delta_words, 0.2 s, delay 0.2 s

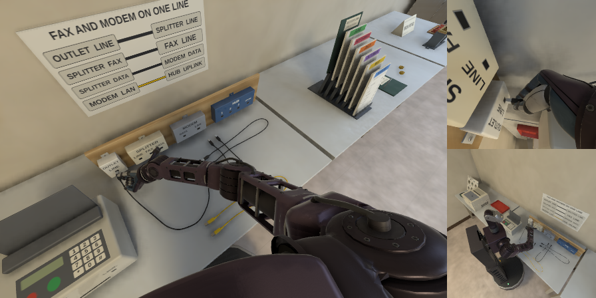R -374 597 290, -99 1 13, -2 98 -21, 0, tips 9 29 105, 13 46 106, 6 38 53, -9 36 47, -19 36 43. Base. Head -19 55. Camera 655, 0 82 57, 100 0 0

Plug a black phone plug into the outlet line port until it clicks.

R left 4 away 6t504511497i502489496m500500500r500500500l500500500 B500500500
